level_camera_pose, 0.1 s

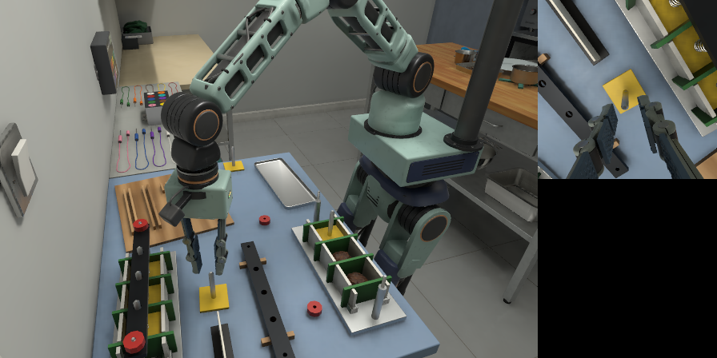R -109 484 485, 0 100 -1, -100 0 8, 30. Base. Camera 586, 0 53 85, 100 -1 0
R473621371500600499400500508030 B500500500

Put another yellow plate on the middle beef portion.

R473628371500600499400500508030
